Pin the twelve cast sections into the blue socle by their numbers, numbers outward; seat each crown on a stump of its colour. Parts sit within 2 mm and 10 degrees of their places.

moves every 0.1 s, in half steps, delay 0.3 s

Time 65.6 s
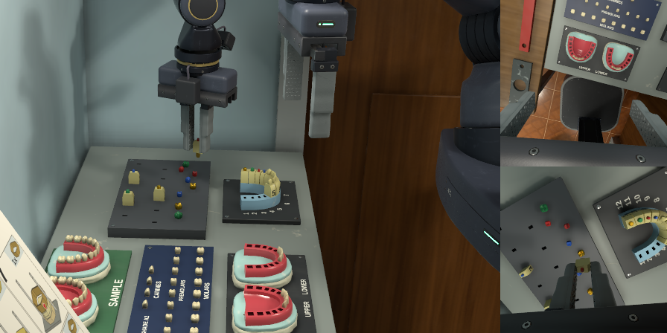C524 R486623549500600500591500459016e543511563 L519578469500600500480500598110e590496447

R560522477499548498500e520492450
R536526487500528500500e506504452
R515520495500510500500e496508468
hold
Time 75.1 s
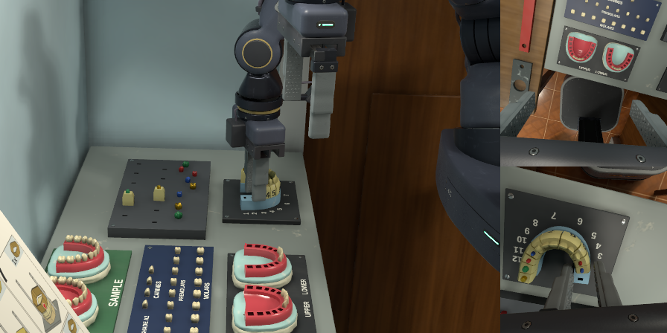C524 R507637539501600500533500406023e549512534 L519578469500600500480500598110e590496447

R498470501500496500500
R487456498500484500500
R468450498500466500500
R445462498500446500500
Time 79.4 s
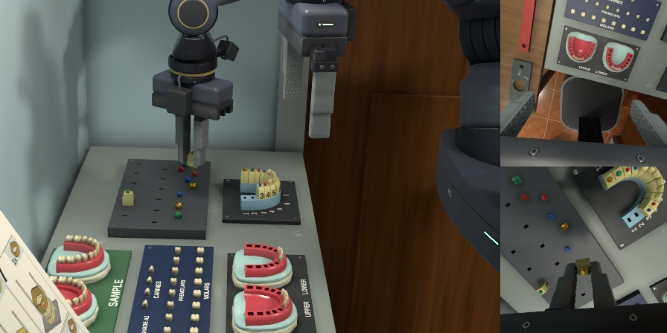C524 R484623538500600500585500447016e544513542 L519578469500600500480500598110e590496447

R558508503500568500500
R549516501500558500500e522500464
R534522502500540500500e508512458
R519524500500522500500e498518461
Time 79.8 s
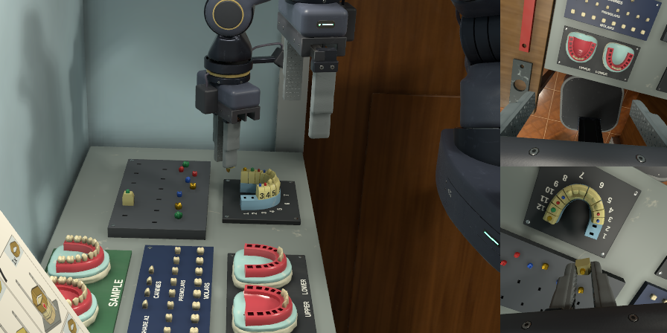C524 R497623539500600500546500411016e552509537 L519578469500600500480500598110e590496447

R508516500e495514477
Re498508492
R501498502500500500500
R503498501
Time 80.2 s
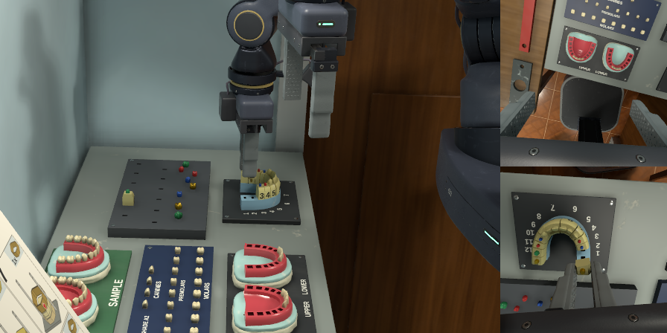C524 R504628539500600500516500401016e555510529 L519578469500600500480500598110e590496447

R503500501
R503510501
R504520501
R504524501
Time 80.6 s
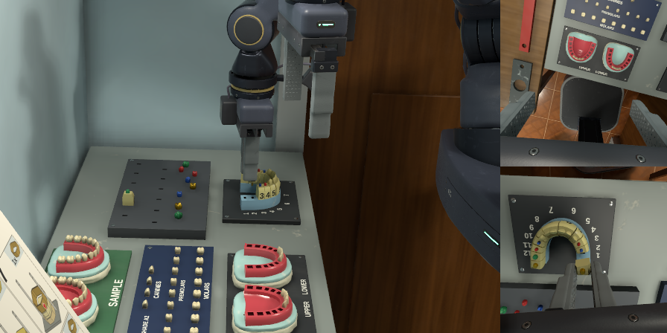C524 R504628539500600500515500401016e554510528 L519578469500600500480500598110e590496447

R504522501
R503518501
R503514501
R502512499
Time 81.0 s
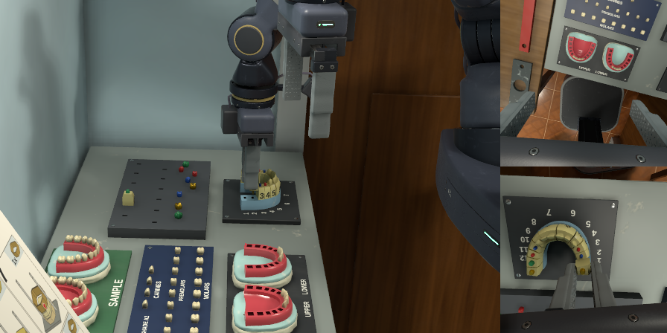C524 R505633539500600500515500401016e552512528 L519578469500600500480500598110e590496447

R502510499
hold
R503502501
hold
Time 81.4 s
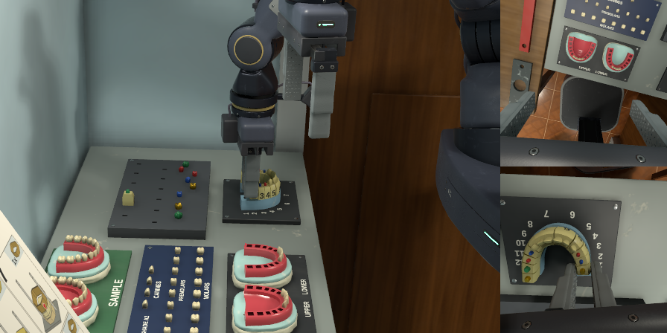C524 R505636539500600500515500401016e550514528 L519578469500600500480500598110e590496447

hold
R503502501500500500508
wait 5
R500492500
R500480500
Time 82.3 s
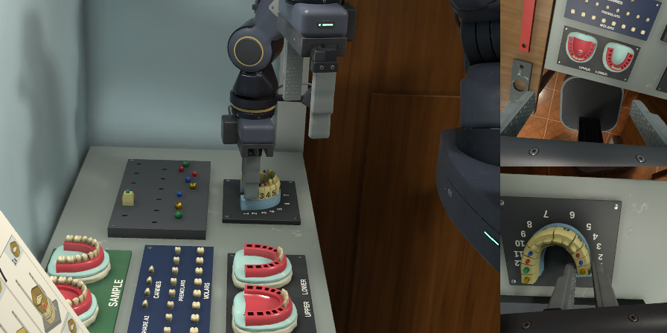C524 R505636539500600500515500401024e550514528 L519578469500600500480500598110e590496447

R494464500500494500500
R480450498500480500500
R460454494500462500500
R437470493500442500500
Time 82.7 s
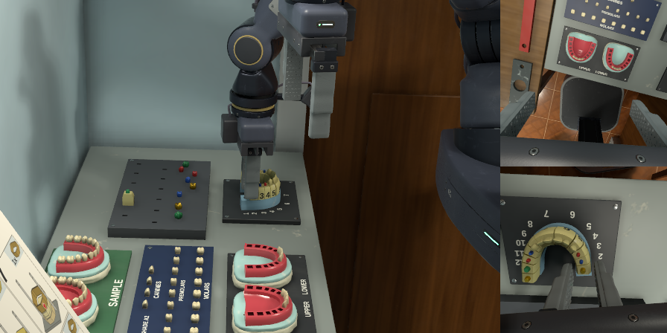C524 R505635539500600500515500401024e551514528 L519578469500600500480500598110e590496447

R424486490500428500500
R417494488500422500500
R419500488500424500500
R419500490499426503500
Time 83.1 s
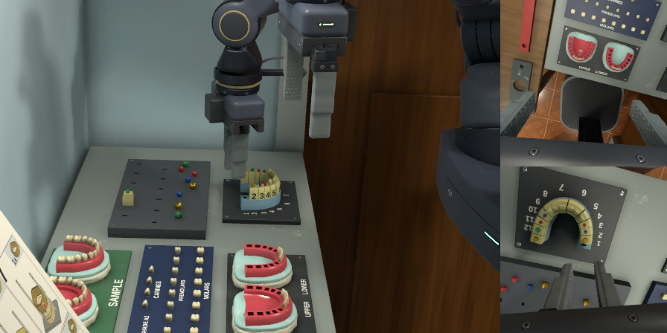C524 R497626538500600500540500408024e551512530 L519578469500600500480500598110e590496447

R419500490499426503500
R419498490500426500500
R426504490500430500500
R436512491498438501500
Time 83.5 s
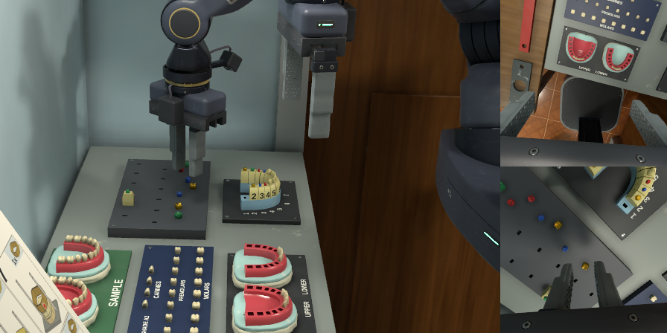C524 R479626536500600500582500443024e541519535 L519578468500600500480500598110e590496447

R452518494499454503500
R474522496501474502500
R491518497500488500500
R499508498
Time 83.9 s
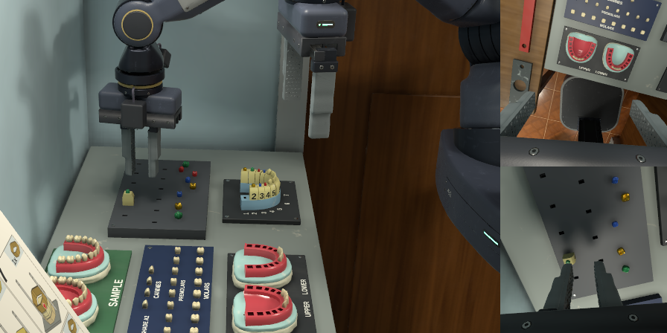C524 R463627534500600500600500490024e531530540 L519578469500600500480500598110e591496447

hold
hold
R502512499
R502524499
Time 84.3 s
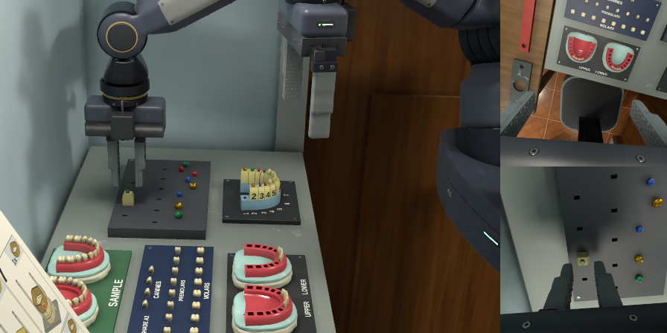C524 R459631533501600500600499503024e528535540 L519578469500600500480500598110e591496447

R502528499
R500524500
R503518501
R503510501500500500497
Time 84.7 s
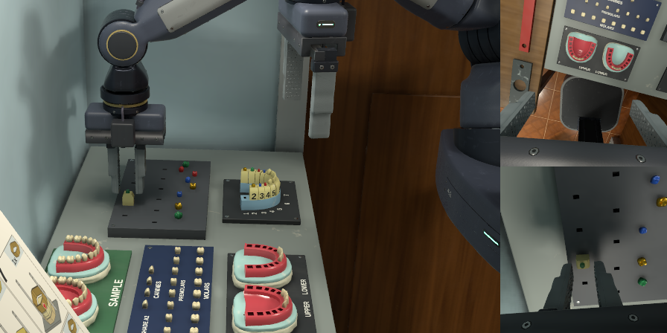C524 R459634533500600500600500502024e527536540 L519578469500600500480500598110e591496447

R503504501500500500496
hold
hold
R502498499501500502497
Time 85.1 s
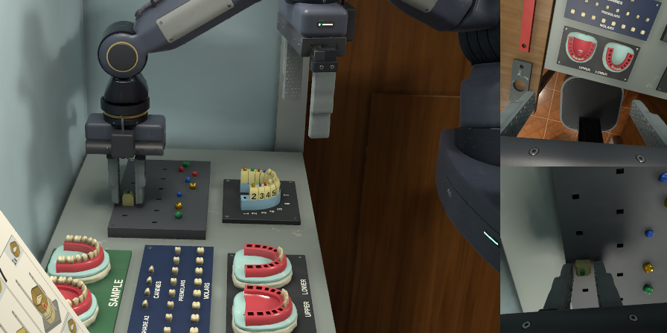C524 R459638533500600500600500502024e526538540 L519578469500600500480500598110e591496447

hold
R502496499500500500497
hold
R501496502
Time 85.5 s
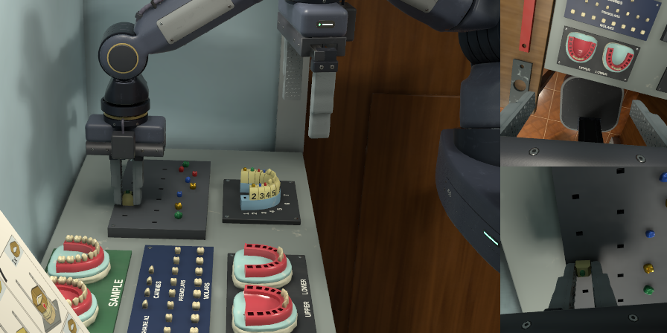C524 R459638533500600500600500502017e526538540 L519578469500600500480500598110e591496447

R503486501
R504468501
R513444502500512500500
R528432504500526500500
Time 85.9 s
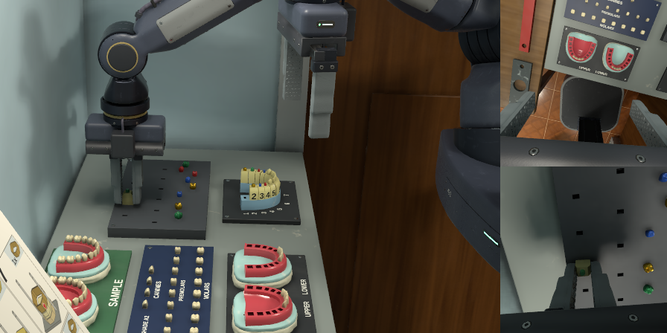C524 R459638533500600500600500502016e526538540 L519578469500600500480500598110e591496447

R550440505500548500500
R568462508500566500500
R574482510500574500500
R577492511500576500500
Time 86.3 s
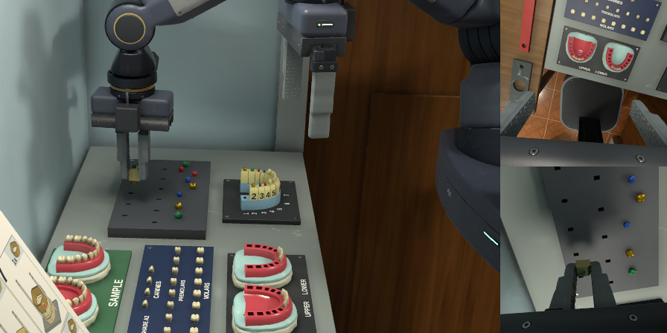C524 R463626533500600500599500489016e530531540 L519578469500600500480500598110e591496447

R578498513500576500500
R577498511502578499500
R579498511502578499500
R576500510500576500500
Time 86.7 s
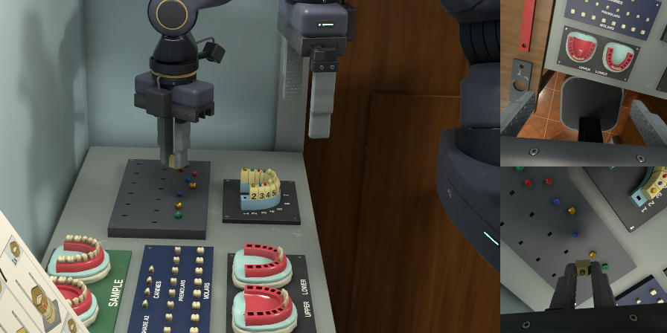C524 R478623535500600499580500441016e540519537 L519578469500600500480500598110e590496447

R573508511500570500500
R562516510499562498500e526496469
R542524508499542498500e511510463
R524526503500522500500
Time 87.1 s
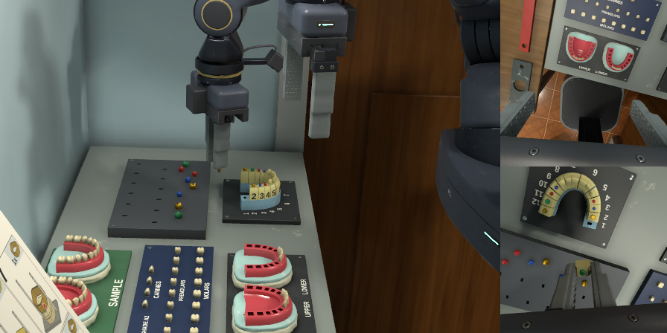C524 R494623538499600500537500407016e550512532 L519578469500600500480500598110e590496447

R511516501502508499500
hold
hold
R501512502
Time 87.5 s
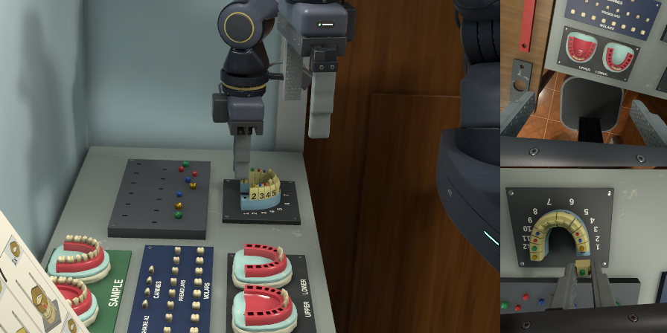C524 R501628539500600500511500401016e554512526 L519578468500600500480500598110e590496447

R503522501499500498500
R503526501
R502520499
R502518499
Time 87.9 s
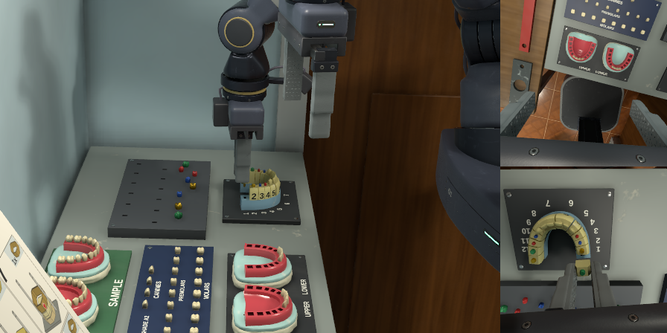C524 R502630539500600500511500401016e553513525 L519578469500600500480500598110e590496447

R503514501
R503512501
R504516501
hold
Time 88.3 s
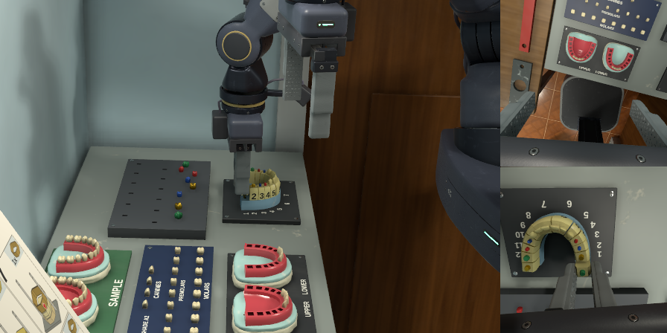C524 R502634539501600500511500401016e550516525 L519578468500600500480500598110e590496447

hold
hold
R503496501
R503488501
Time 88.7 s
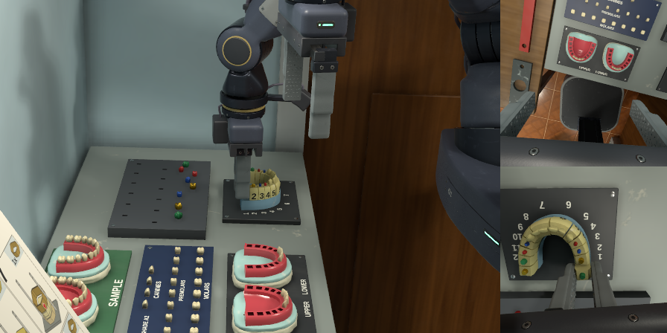C524 R502636539501600500511500401016e549517525 L519578468500600500480500598110e590496447

R500474500
R500464500
R502466499
R502476499
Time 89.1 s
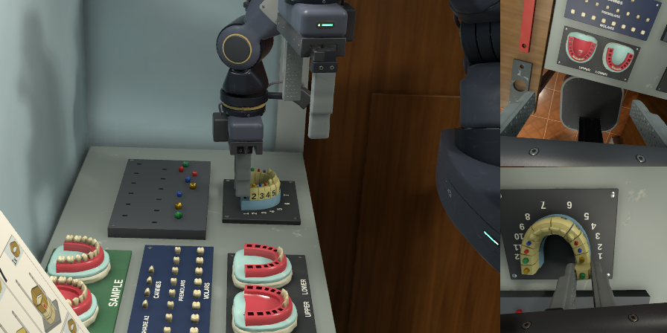C524 R502635539501600500511500401016e549516525 L519578469500600500480500598110e590496447

R503488501
hold
hold
hold
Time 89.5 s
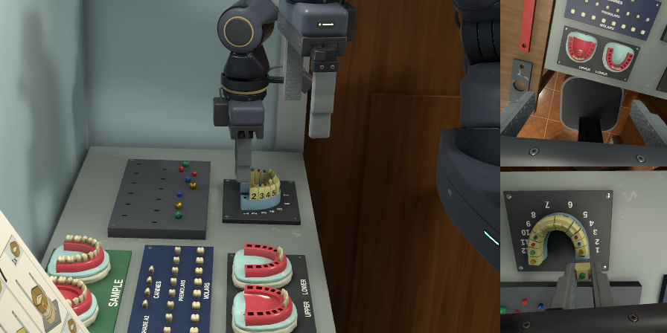C524 R502629539501600500511500401016e553513525 L519578469500600500480500598110e590496447

R502506499501500497500
R503514501500500494500
R503522501
R503524501
R502522499
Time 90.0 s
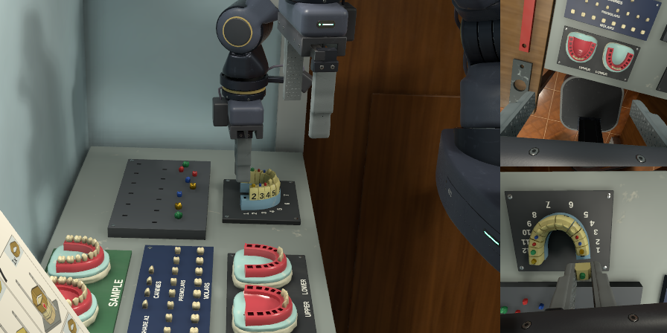C524 R502629539502600501511500401016e553513525 L519578469500600500480500598110e590496447

R503518501
R503510501
R502504499
hold
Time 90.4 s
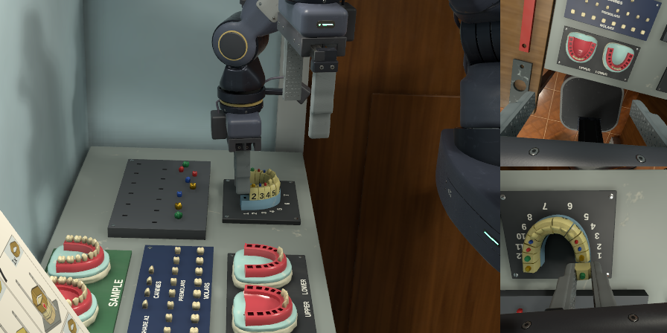C524 R502634539504600500511500401016e549516524 L519578469500600500480500598110e590496447

hold
R503500501502500499500
R503504501
R503506501
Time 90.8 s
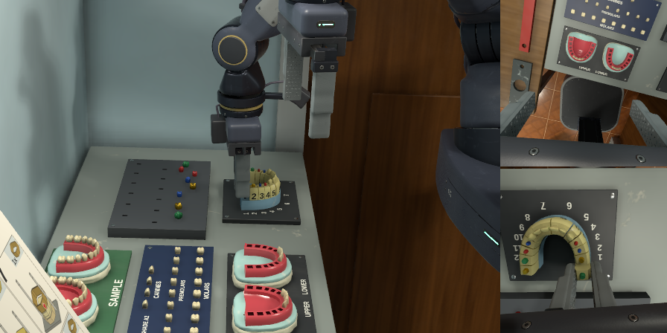C524 R502635539504600500511500401016e549517524 L519578469500600500480500598110e590496447

R502506499
R502504499
R501504502
hold
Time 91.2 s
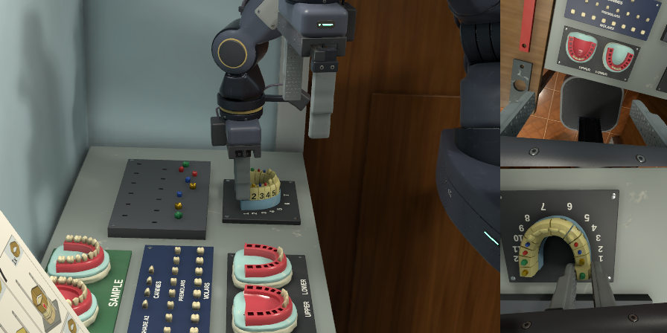C524 R502637539504600501511500401016e548518524 L519578468500600500480500598110e590496447

hold
hold
R503498501500500500508
hold
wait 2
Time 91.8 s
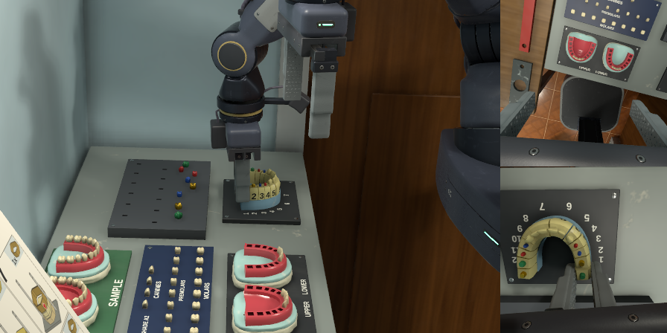C524 R502637539504600501511500401016e548519524 L519578468500600500480500598110e590496447

hold
hold
R500498500
R500494500
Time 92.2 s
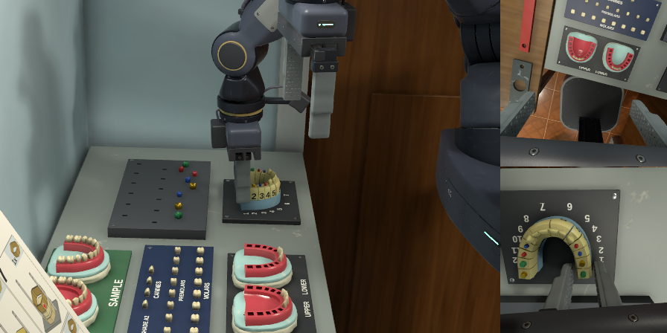C524 R502637539505600501511500401024e548519524 L519578469500600500480500598110e590496447

R502492499
R502488499
R502490499
hold
R503498501
hold
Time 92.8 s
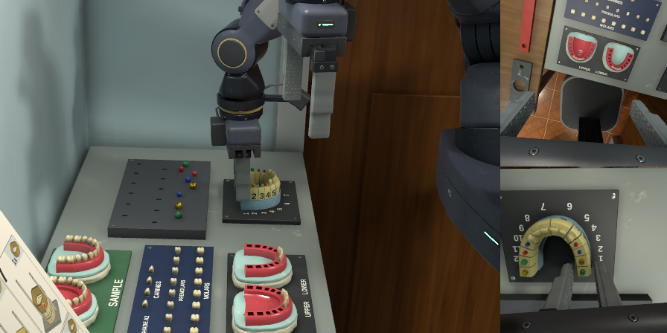C524 R502636539505600501511500401024e548518524 L519578469500600500480500598110e590496447

hold
R502484499
R499470503500498500500
R492464513498482501500
R481466527498460501500
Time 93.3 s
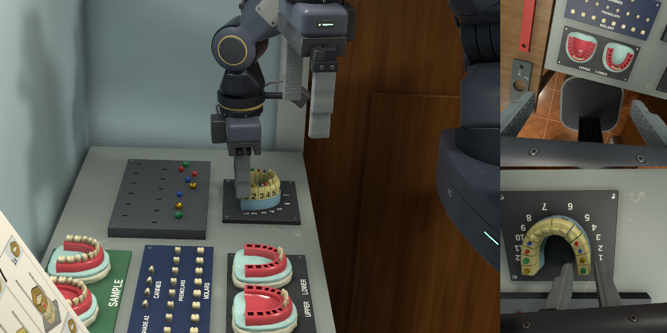C524 R502635539505600501511500401024e549518524 L519578469500600500480500598110e590496447

R469476541497440499500
R464488551497426499497
R459496557496420499500
R459498555496418501500
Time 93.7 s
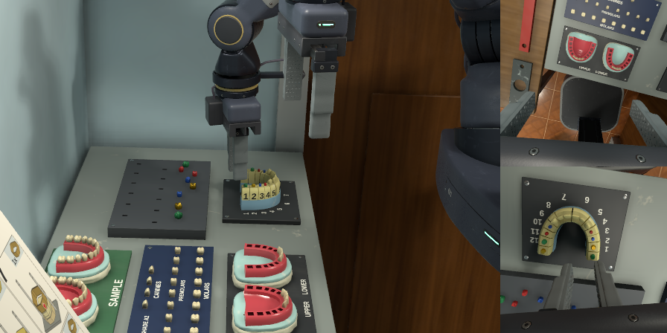C524 R499628543504600501529500404024e550514527 L519578469500600500480500598110e590496447

R460500554496420501500
R462504554496420499497
R465518549496428499500
R470530539498442501497
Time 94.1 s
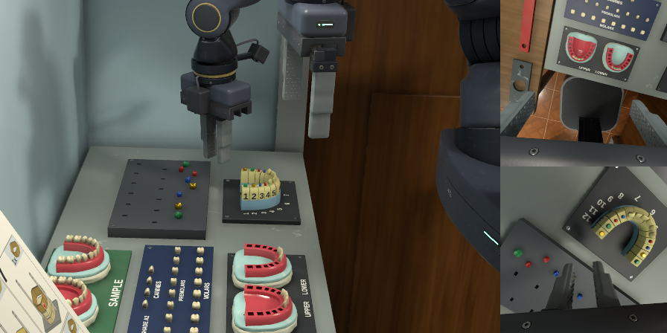C524 R490628554504600501576497435021e544514540 L519578469500600500480500598110e590496447

R482534522498464507500
R491530511499482509500
R499518503498494507500
hold
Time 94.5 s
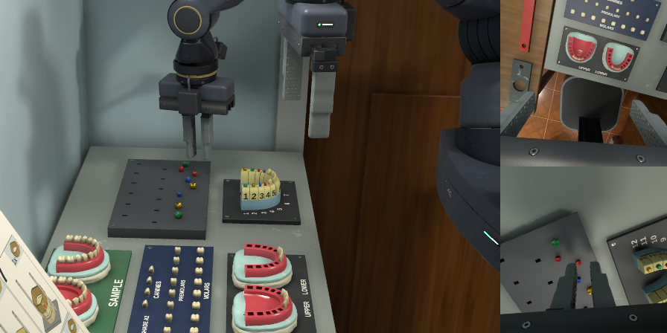C524 R483632563504600501597496477015e537518551 L519578469500600500480500598110e590496447

hold
hold
R502506499500498500500
R502514499500496500500
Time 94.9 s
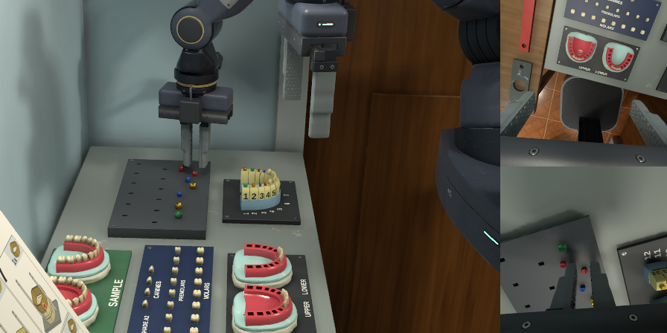C524 R482636564500600500598500482015e535520554 L519578469500600500480500598110e590496447

R502516499
R501510497501498502497
R501504497501500502496
hold
hold
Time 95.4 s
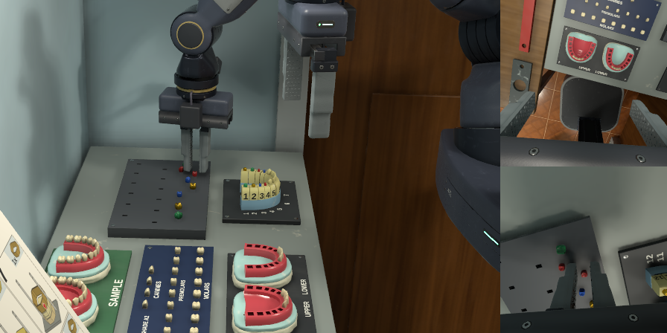C524 R482638564500600500599500484015e534521554 L519578469500600500480500598110e590496447

hold
R503498501500500500497
hold
hold
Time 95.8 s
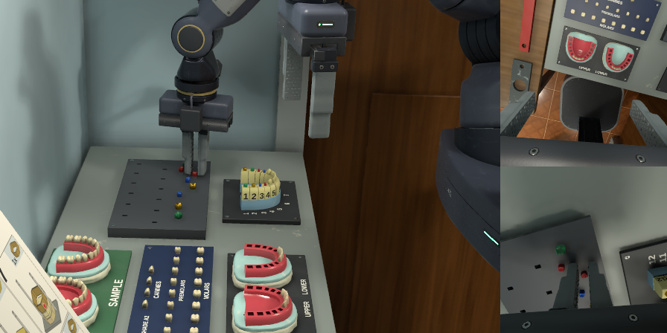C524 R482639564500600500599500484011e534521554 L519578469500600500480500598110e590496447

R502496499
R502484499
R504470499500496500500
R510452493500480500500
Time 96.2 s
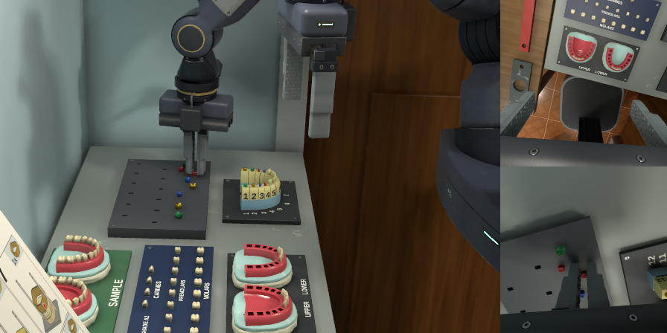C524 R482639564500600500599500484007e534521554 L519578469500600500480500598110e590496447

R518442484500460500500
R528450476500440500500
R533466473500428500500
R535482472500424500500
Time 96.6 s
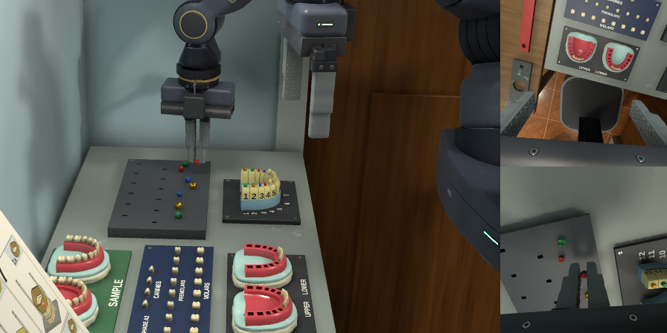C524 R484632563500600500600500493007e537518554 L519578469500600500480500598110e590496447

R533490471500424500500
R533496471500424500500
R535498470499422498500
R535498472499424498500
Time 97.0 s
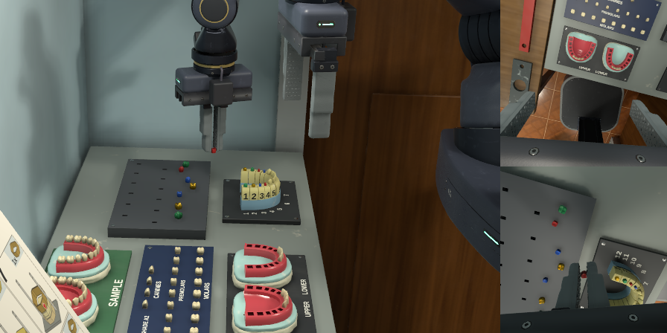C524 R490626557500600500590501543007e544510557 L519578469500600500480500598110e590496447

R535498470500424500500
R535498470501422502500
R535500470500424500500
R533500473500424500500
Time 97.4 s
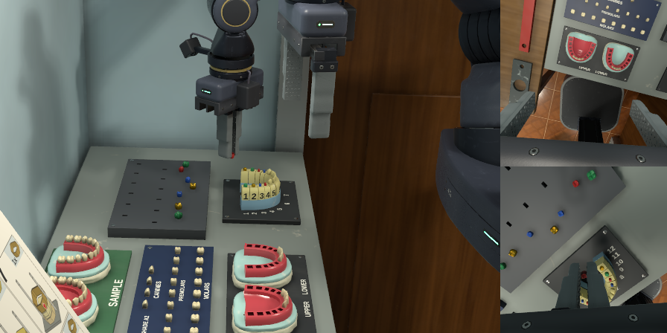C524 R497625551500600500553500585007e547508561 L519578469500600500480500598110e590496447

R533502473500426500500
R531504473500430500500
R528506476499436498500
R522510483499456498500
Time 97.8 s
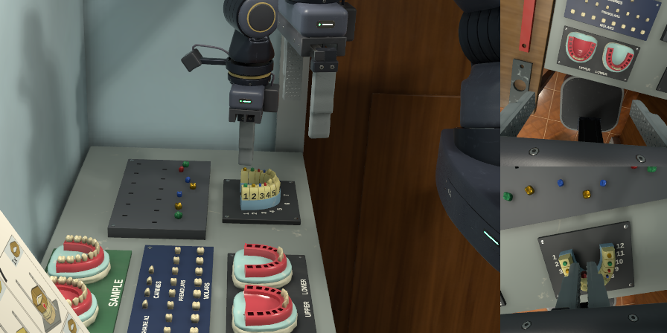C524 R504625545500600500500500600007e549506563 L519578469500600500480500598110e590496447

R513512489500472500500
R507510496
R504502499
R502500499500500500500
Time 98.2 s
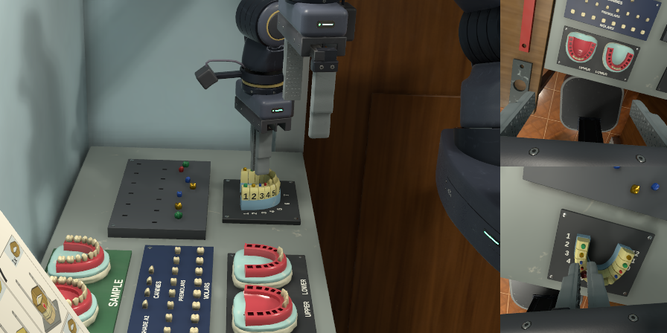C524 R509627541500600500461500592007e549506565 L519578469500600500480500598110e590496447

R502498499
R503500501
R503506501
R503514501
R503516501
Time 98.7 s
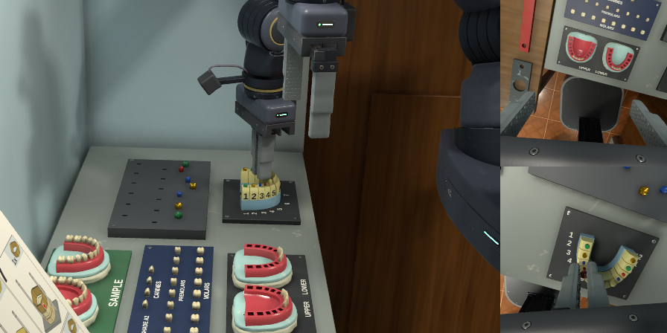C524 R509628540500600500458500591007e549506564 L519578469500600500480500598110e590496447

R503512501
R502508499
R502506499
hold
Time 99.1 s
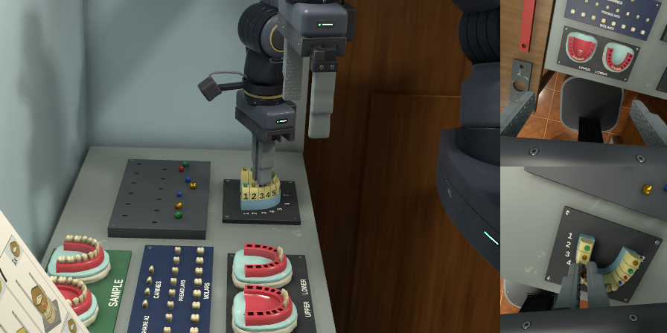C524 R509631541500600500458500591007e547508564 L519578469500600500480500598110e590496447

hold
R502502499500500500507
hold
hold
hold
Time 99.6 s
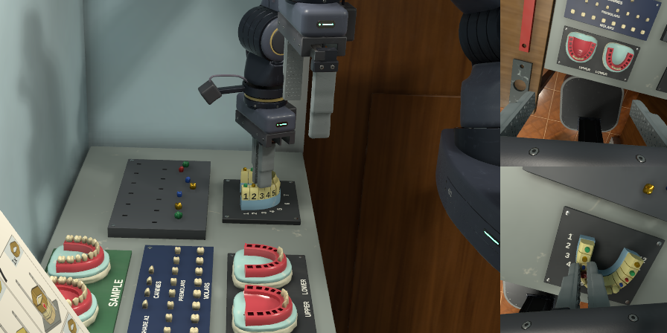C524 R509632540500600500458500591007e546508563 L519578469500600500480500598110e590496447

R501492502
R501480502
R490474501498486501500
R473478500498466501500
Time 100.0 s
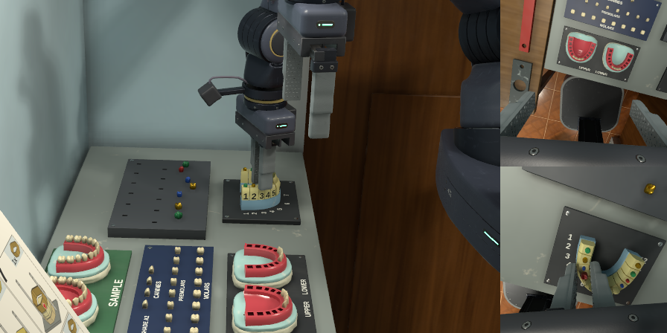C524 R509633540500600500458500591014e546508563 L519578469500600500480500598110e590496447

R456486501500448500500
R443492499500434500500
R437496499500424500500
R435498501500422500500
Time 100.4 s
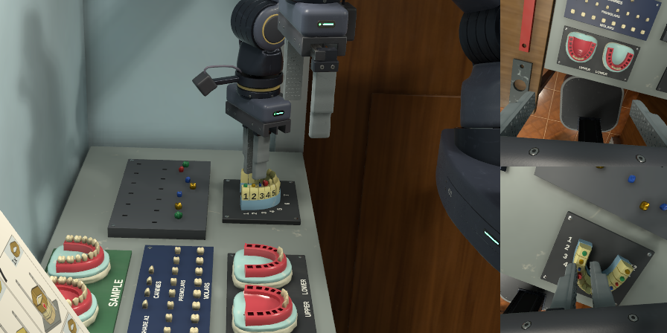C524 R505628541500600500444500583014e547508566 L519578469500600500480500598110e590496447

R436500503501424502500
R435502501501422502500
R439512500500428500500
R448526500498436501500
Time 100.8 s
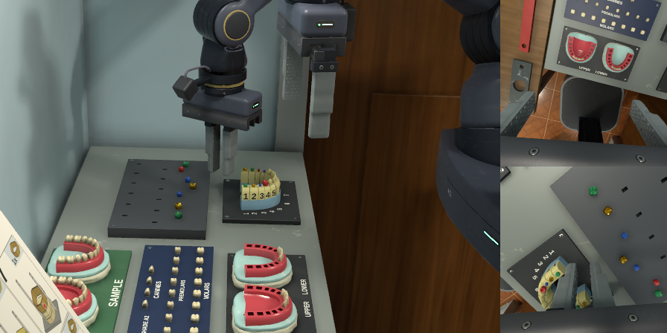C524 R492628541501600500409501542014e541514570 L519578469500600500480500598110e590496447

R463534501498454501500
R481532500501476502500
R494524500501490502500
hold
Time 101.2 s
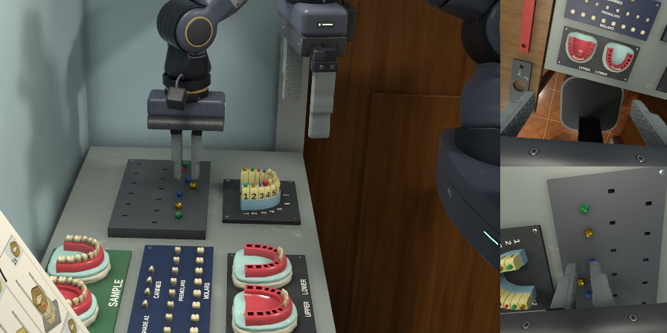C524 R480631541501600500400501495014e533523573 L519578469500600500480500598110e590496447

R502502499
hold
hold
hold
